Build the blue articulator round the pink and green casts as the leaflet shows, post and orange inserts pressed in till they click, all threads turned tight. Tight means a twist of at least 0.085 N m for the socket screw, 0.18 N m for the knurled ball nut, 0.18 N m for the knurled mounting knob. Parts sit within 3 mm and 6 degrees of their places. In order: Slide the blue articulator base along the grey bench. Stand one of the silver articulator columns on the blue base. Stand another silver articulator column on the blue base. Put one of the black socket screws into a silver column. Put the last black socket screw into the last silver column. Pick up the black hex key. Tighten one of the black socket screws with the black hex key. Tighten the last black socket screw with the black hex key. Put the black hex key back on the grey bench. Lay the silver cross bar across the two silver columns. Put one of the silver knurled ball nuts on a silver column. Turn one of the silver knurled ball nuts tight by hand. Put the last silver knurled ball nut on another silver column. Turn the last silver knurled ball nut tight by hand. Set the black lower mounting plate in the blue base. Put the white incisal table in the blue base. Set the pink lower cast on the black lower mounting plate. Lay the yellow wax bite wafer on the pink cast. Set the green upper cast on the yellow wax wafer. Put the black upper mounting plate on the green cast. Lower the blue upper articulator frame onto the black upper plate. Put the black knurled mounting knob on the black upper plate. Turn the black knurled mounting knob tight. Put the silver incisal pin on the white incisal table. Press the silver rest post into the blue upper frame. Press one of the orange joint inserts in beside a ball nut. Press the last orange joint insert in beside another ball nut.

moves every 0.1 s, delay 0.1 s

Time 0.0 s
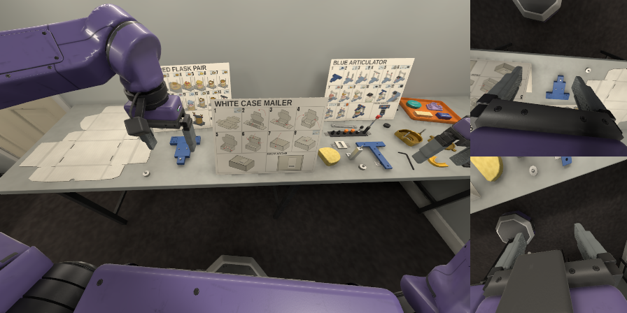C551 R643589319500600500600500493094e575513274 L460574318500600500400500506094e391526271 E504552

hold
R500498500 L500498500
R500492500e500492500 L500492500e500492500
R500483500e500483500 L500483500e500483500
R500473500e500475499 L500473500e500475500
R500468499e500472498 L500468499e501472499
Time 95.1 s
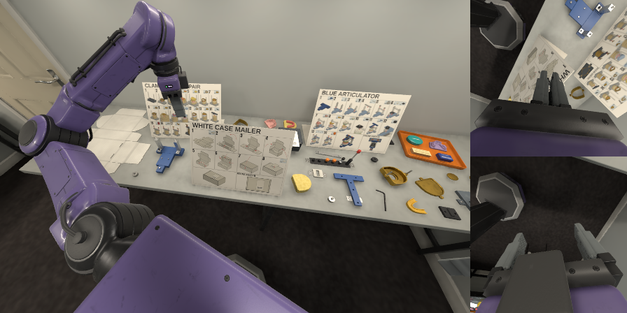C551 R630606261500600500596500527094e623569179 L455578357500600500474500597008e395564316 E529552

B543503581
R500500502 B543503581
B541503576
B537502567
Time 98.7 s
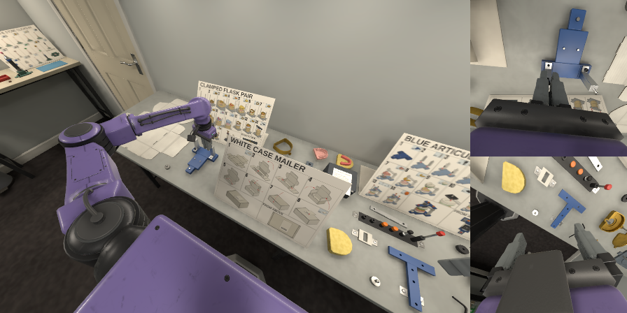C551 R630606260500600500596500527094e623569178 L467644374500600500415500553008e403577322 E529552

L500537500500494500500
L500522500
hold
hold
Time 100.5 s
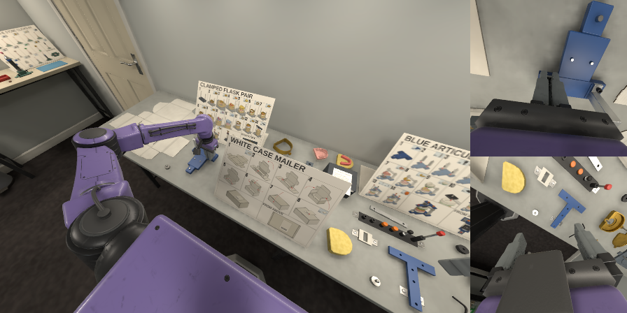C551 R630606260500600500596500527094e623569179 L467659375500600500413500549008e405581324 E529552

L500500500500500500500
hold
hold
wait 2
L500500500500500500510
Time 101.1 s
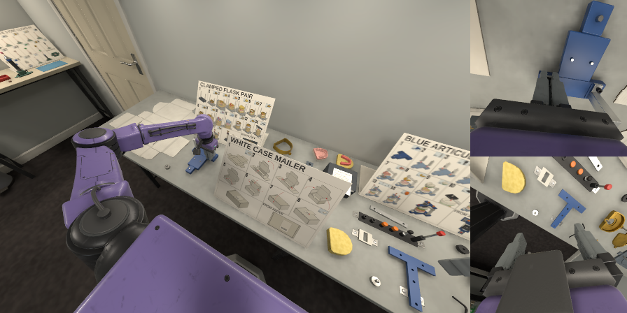C551 R630606260500600500596500527094e623569179 L467659375500600500413500549008e404581324 E529552

hold
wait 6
L499500500
hold
hold
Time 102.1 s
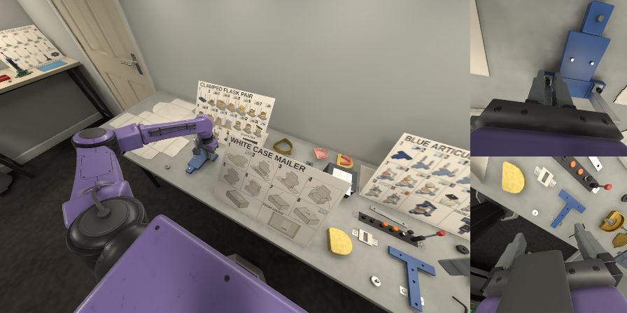C551 R630606260500600500596500527094e623569179 L467659375500600500413500549018e404581323 E529552

E494500
E477500
E450500
E418500
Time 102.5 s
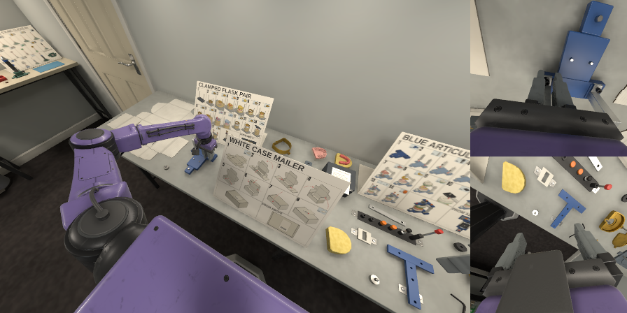C551 R629606263500600500596500529094e625569181 L464659374500600500412500547018e402581321 E528552

E387500
E361500
E342500
E330500
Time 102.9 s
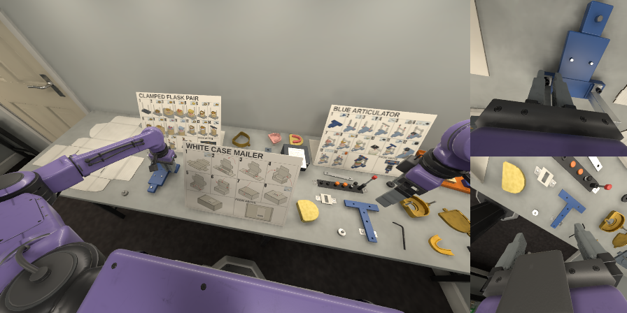C551 R601606318500600500572500569094e634569243 L403659342500600500400500502018e373581267 E501552

E327500
E331500
E345500
E365500
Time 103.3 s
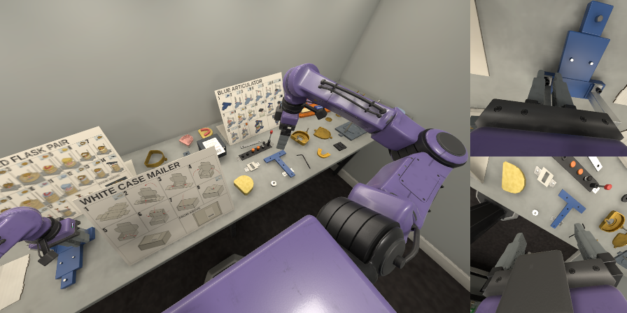C551 R522606363500600500510500599094e596569327 L355659254500600500422500437018e380581177 E461552

E393500
E425500
hold
hold
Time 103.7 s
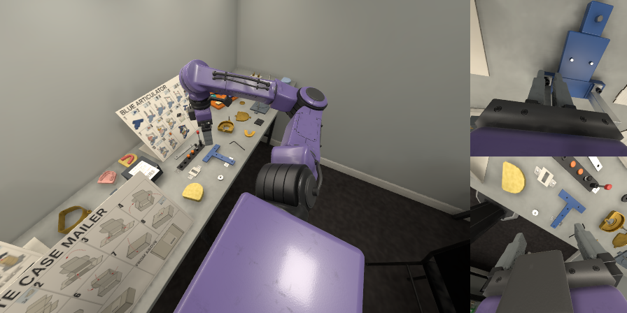C551 R464606360500600500467500594094e546569359 L360659190500600500457500410018e415581131 E436552

hold
hold
hold
hold
hold
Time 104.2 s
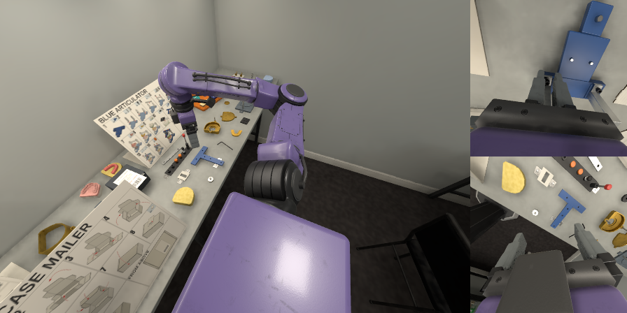C551 R459606358500600500463500593094e541569360 L362659184500600500460500408018e419581127 E433552

R506505506500503500500 L500488500
R512512513500506500460 L500475500500501500500
R520521523500512500460 L500458500
R526526529500516500460 L501448500500501500500
R528529532500520500500 L501439500500502500500
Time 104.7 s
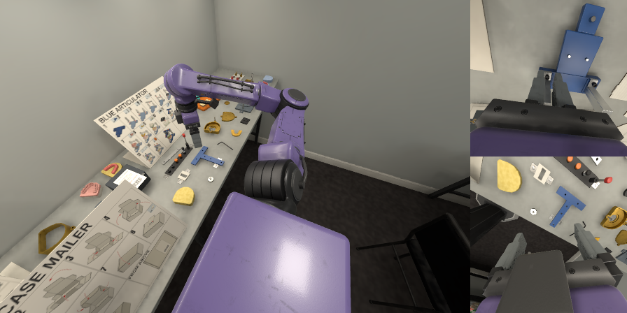C551 R463610363500600500471500596094e546577359 L362650184500600500460500408018e421577126 E433552

R528528531500522500500 L501433500
R526527528501523499500 L500430500500503500500
R524525527501523499460 L500429499e500487499
R523524526501523499463 L501429499500503499500e498488502
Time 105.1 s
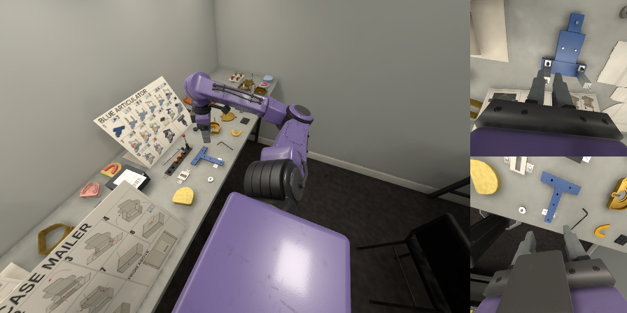C551 R472620373500600499496501600039e552587354 L362628184499600500457500410018e422572124 E433552

R522524525500523500500 L502429499499503499500e495488505
R522525525500523500500 L502428499499504499500
R522525525500522500500 L503429499
R522526525501522500500 L504429498500503500500
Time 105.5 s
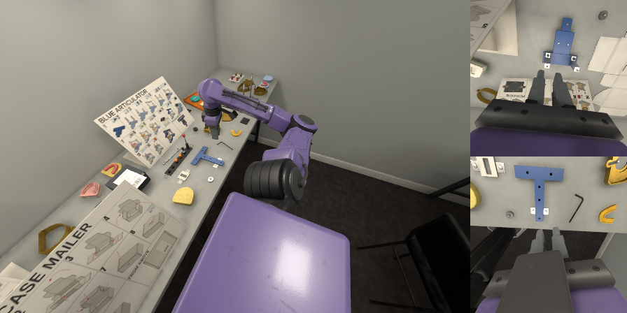C551 R479628382500600499523501597017e555592351 L363604184500600500454500411018e420567126 E433552

R522526525501522500500e506517490 L507429497500503500500
R523529524501523500500e505517490 L510429495500504500500
R523532525500523500500e504517490 L514432492500504500500e506464504
R521538523500522499500e503516491 L520444489e514464496
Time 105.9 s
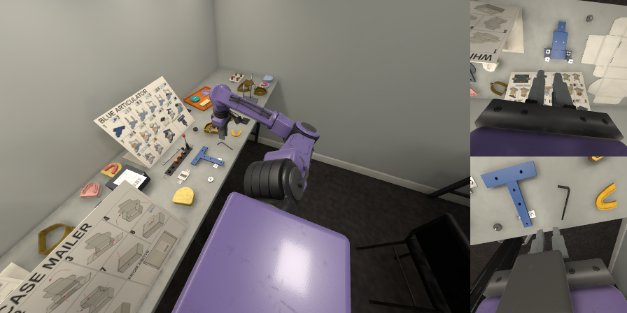C551 R487637391500600500547500588017e558598347 L365580183500600500451500413018e420558128 E433552

R518541520500520500500e501516491 L526460486500503500500e521472489
R513538514501516500500e500515492 L530489484e523492482
R507530507501511500500e499512494 L529517483499503499500e522511477
R502518502 L523544486499503499500
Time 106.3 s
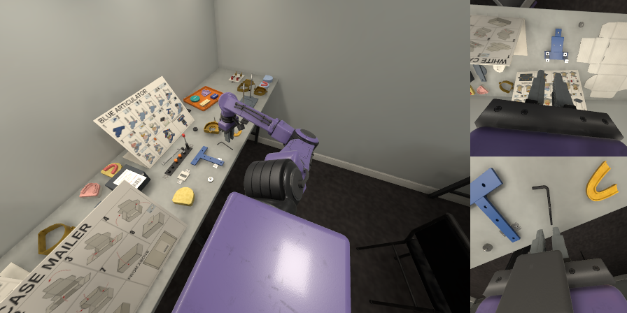C551 R492651397500600499566501575017e557602344 L374568178499600500448500415018e427553123 E433552

L516560489500503499500
R499502500 L510568494500503499500
L507570496500503499500
L505570498
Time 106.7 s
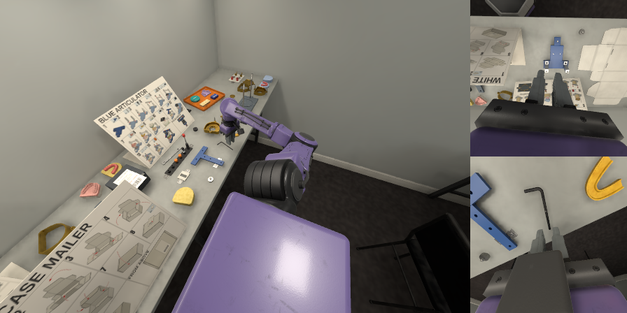C551 R493654397500600500568500573017e558603344 L379588175500600500445500417018e433565116 E433552

L504570499500502500500
L502567499500502500500
L501562499
L500551499501502500500
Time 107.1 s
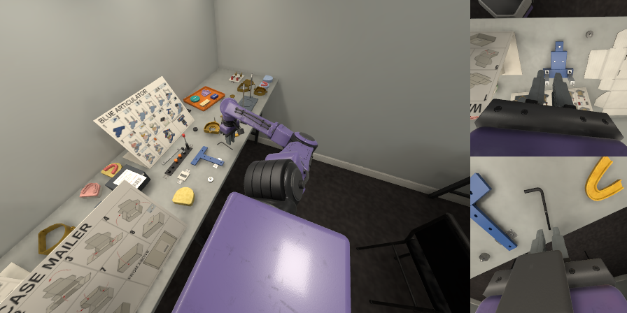C551 R493654397500600500568500573017e557603344 L381611174500600499443500418018e437571114 E433552

L500539500
L500523500
L500511500500500501500
hold
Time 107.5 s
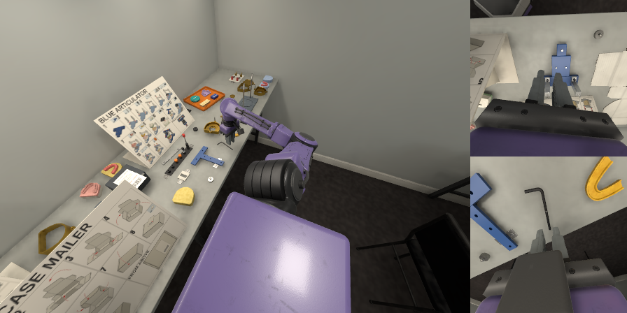C551 R493654397500600500568500573017e558603344 L381624174501600500442500419018e438573113 E433552

hold
hold
R499509501 L500499500
R498519502
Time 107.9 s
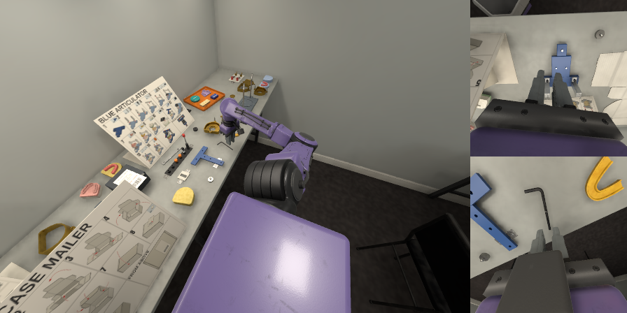C551 R493654397500600500568500573017e557603344 L381624174500600500442500419018e438573113 E433552

R498528502
R498529502e495510497
R499525501e496511496
R499519500
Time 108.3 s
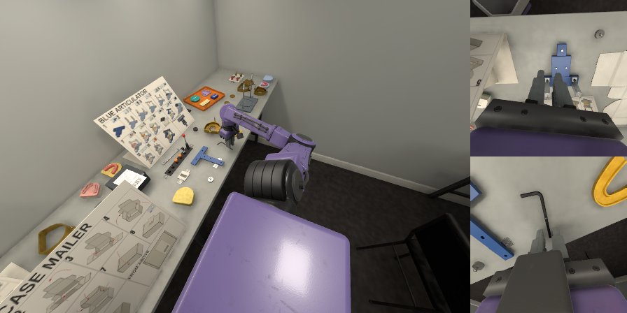C551 R492664398500600500568500573017e556606344 L381624174500600500442500419018e438573113 E433552

R500511500
hold
hold
hold
